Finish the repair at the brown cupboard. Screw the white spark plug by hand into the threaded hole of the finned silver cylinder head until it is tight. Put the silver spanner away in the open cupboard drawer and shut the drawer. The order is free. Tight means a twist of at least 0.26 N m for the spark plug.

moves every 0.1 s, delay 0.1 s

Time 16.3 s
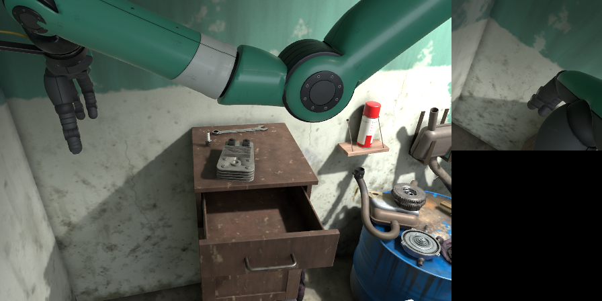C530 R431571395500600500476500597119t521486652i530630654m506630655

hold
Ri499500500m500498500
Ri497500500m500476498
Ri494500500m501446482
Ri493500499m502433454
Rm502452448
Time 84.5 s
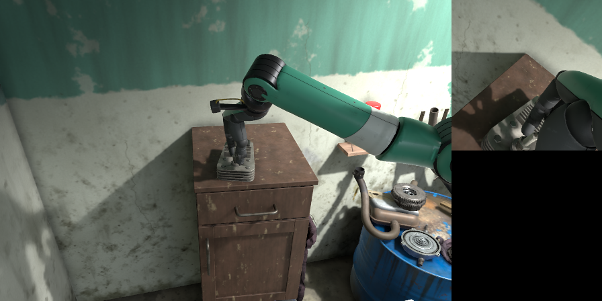C530 R506611436501600500458501591012t520535653i524581655m509553587

R500499500500455501500m500500503
R500499501500457501500m500500503
R500499501500458502500m500500502
R500500501499458501500
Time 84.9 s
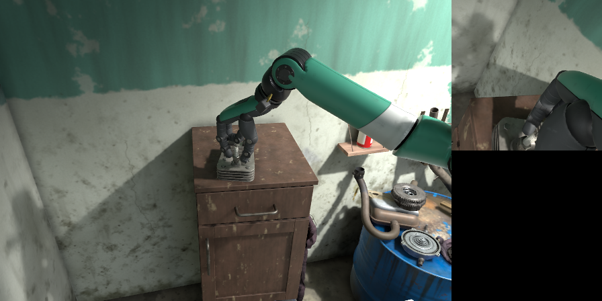C530 R506611436501600500410501544012t521535653i524581655m509554591

R499500501499456501500
R499499501499454501500i500498500m500501501
R499499501499451500500t500504500i500494500
R499499501499448500500
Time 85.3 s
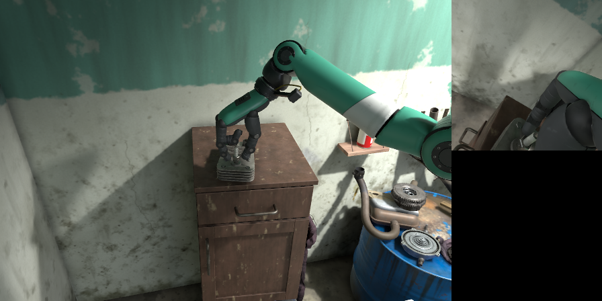C530 R506611437500600501403500476011t521536653i524579655m509554593

R499499501499458500500i500494500
R500498500499473500500t500503500i501494500
R500499500499487499500t500503501i500499500
Rt500503500
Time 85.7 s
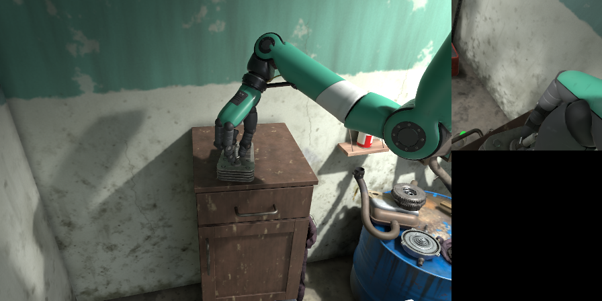C530 R506611437500600500423500436005t521540653i524575656m509555593

R500500500500505500500i501492498
R500500500500514500500t502515495i504478493m500500497
R500501500500530500500t503528489i506467486m500499496
R501502500500545500500t505534486i507464483
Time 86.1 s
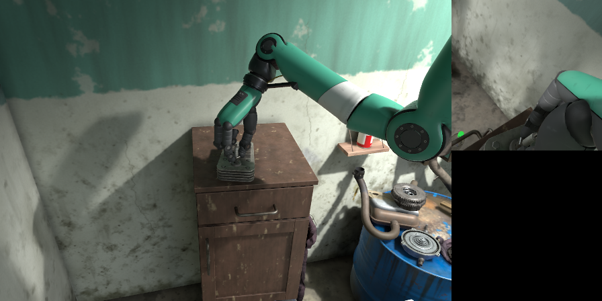C530 R506611437500600500410500456002t520541653i525572655m509555591

R502502500500550500500t505535485i506464483m500500496
R501502500501549500500t507534486m500500496
R501502500501547500500m500500496
R501502500501544500500t508534486m500500496
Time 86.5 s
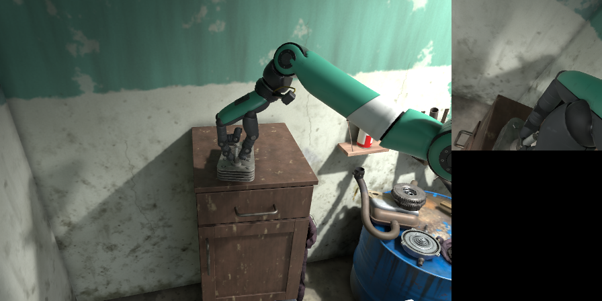C530 R506611437501600499404501528001t518542653i525572655m509554586

R502502499501542500500
R502503499501542500500t509534485m500500496
R501503499501542500500
R501502499501543500500t509534486m500500497
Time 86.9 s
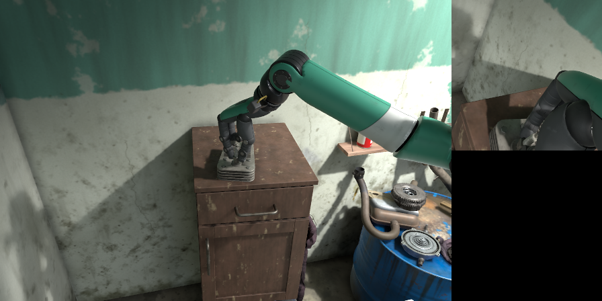C530 R506611437500600499440500580001t518542652i525572655m509554581

R501502499500547499500
R500501499500547499500t506523492i503476490m500501499
R500500499500535499500t501506498i501494498m500500501
R500499499500521499500t500499500i501501500
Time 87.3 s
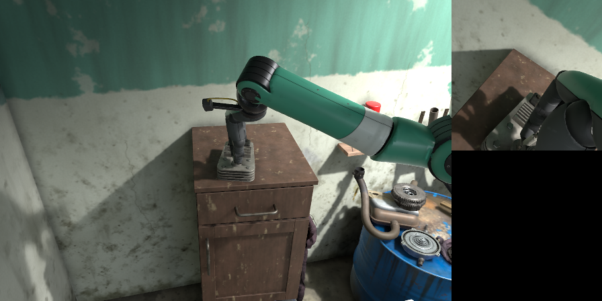C530 R506611437499600500500500600002t519541652i524573655m509555580

R500499499500509499500t500499500i501501500
R500499499t500498500i500501500
Rt500498500i500501500
Rt501494500i499507499m500500503
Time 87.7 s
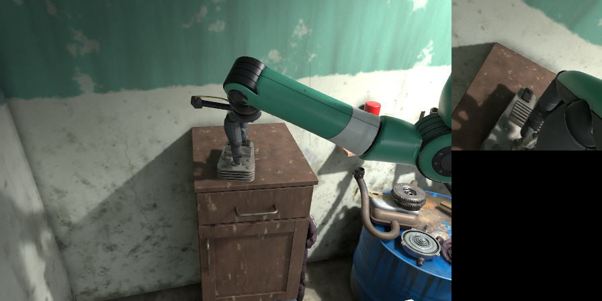C530 R506611436500600500508500600006t518539653i525576656m509554581

Rt502496500i498507499
Rm500500508
R500500500500498500500t502500501i499501500
R500500500500491500500m500501505
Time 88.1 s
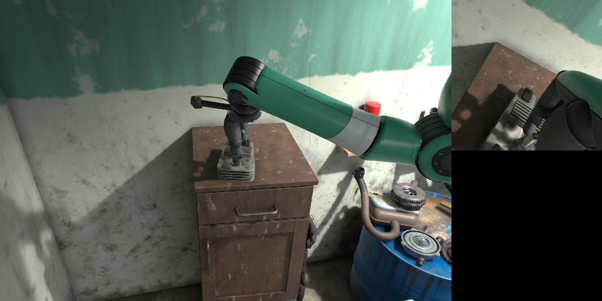C530 R506611436500600500506500600013t520535653i523582655m509554588

R500500500500481500500m500500503
R500500500500466500500i500499500m500500503
R500500501500454500500
R501499501500454501500m500500502
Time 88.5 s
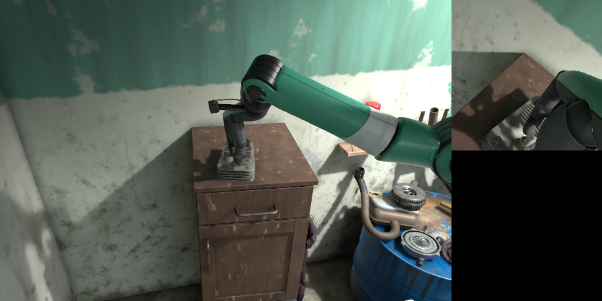C530 R506611436501600500459501591012t521535654i523581655m509554592

R500499501500457501500
R500500500500458501500
R500500500500459501500
R500499501499458501500
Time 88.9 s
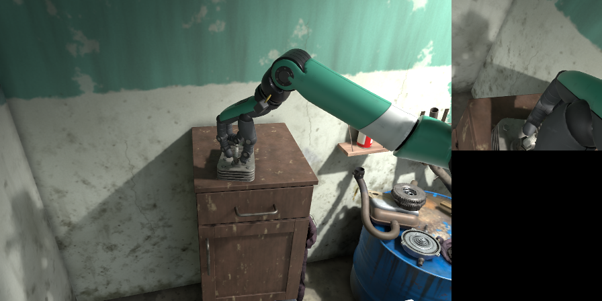C530 R506611436501600501412501548012t521535654i523581655m509554593

R499499501499456501500
R499500501499454500500t500502500i500499500
R499500501499451500500t501506500i501495500
R499499501499448500500
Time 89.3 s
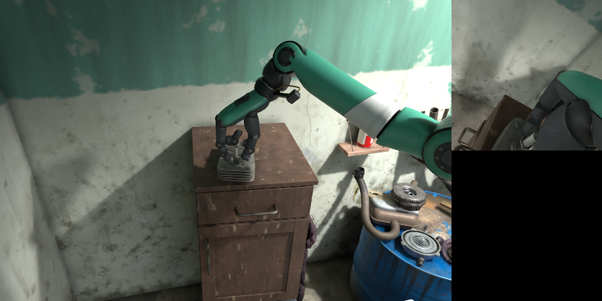C530 R506611437500600501402500479010t521537654i523580655m509554593

R500498500499456500500t500506500i500495500
R500498501499471500500t500500499i501495500
R500499500499484499500i501495500
R499500500499494499500t499504499i500498499
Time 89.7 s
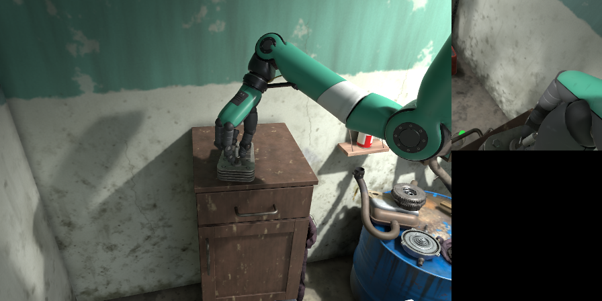C530 R506611437500600501424500435005t522539653i524575656m509554593

R500500500499504499500t501518496i502485495m500500498
R501500500500512500500t503531490i505474489m500499496
R500501500500526500500t505537485i507466484
R500502500500542500500m500500496
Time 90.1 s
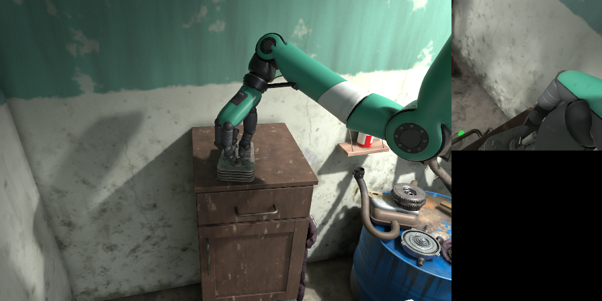C530 R506611437501600500408500461000t518543653i526573655m509553589

R500502499500550500500i502467484m500500496
R501502500500550500500t509536485m500500496
R501502501501547501500m500500496
R501503500501544501500
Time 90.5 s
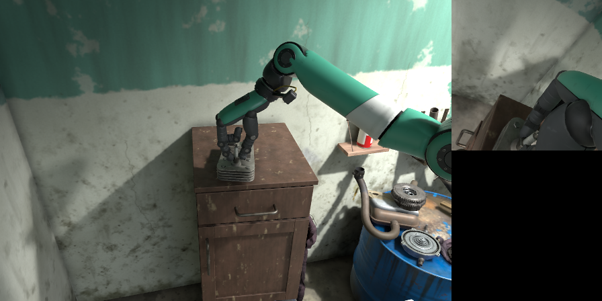C530 R506611437501600499403501525000t517543653i526573655m509554585

R501503500501542500500t511536485m500500496
R501502500501542500500
R501502499501542500500
R500503499501543500500i505468485m500501498
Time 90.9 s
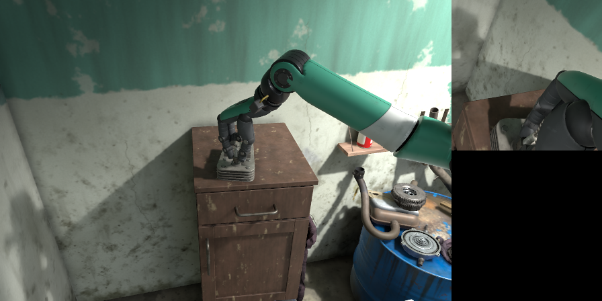C530 R506611437500600499444500583000t518543653i526573655m509554581

R500502499501547499500
R500501499500548499500t509528490i504475490
R501500500500537499500t502510497i502491497m500500501
R500499500501523499500t500499500i500501500m500499501
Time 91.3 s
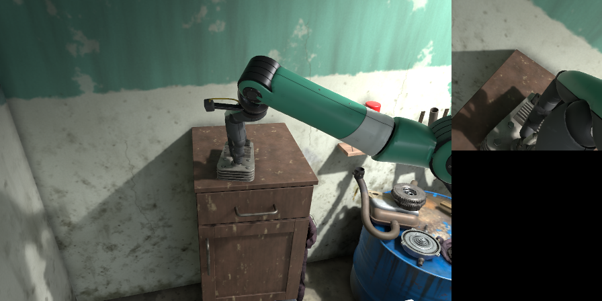C530 R506611436499600500498500600000t518543653i529573655m509555580

R499499500501512499500t500498500i498501500
R500499500500503499500t500498500i499501500
R500500500500493500500t500498500i499502500
R500500500500483500500t501494500i498505500m500500502
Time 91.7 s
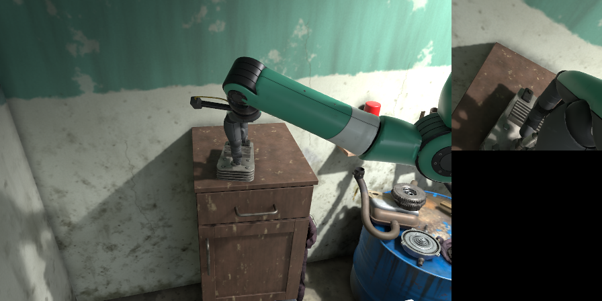C530 R506611437500600500503500600005t517540653i526576655m509554580

R501500500499468500500t503494500i498507499m500500507
R500500500499455500500t503496500i498505500m500500508
R500499500500453501500t502499500i498501500m500500508
R500499501500457501500t501501500i499499500m500501506
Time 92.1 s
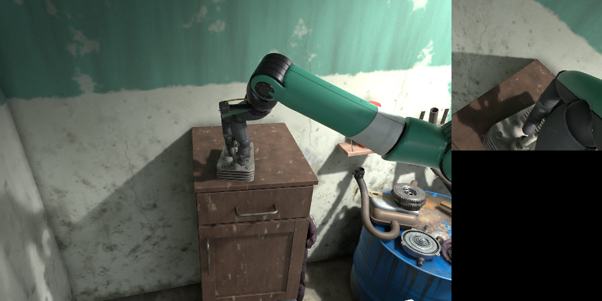C530 R506611436501600499446501584013t520534653i523582655m509553589

R500499501500458501500m500500503
R500499500500458501500m500501502
R500499500500459501500t501500500
R499500501499457501500
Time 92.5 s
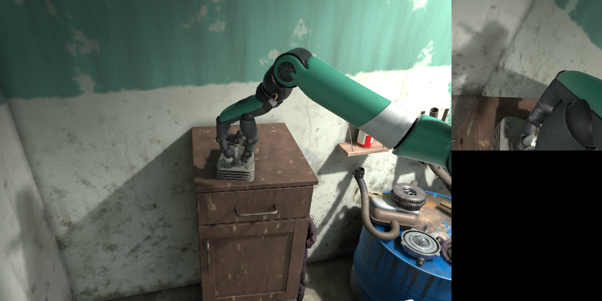C530 R506611436501600501407501536012t521535653i523581655m509554592

R499500501499455501500
R500499501499452500500t500505500i500496500
R500499500499449499500
R499499501499453500500t500505500i501496500
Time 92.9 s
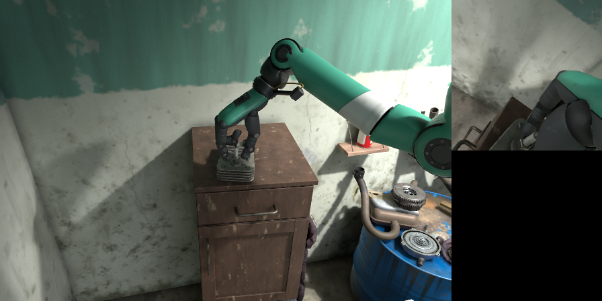C530 R506611437500600501407501464008t521538653i523578655m509554592

R499499500499467500500t500505500i501495500
R500499500499482499500t500499500
R500499500499492499500i500498500
R500500500499502499500t501512496i502489496m500500499
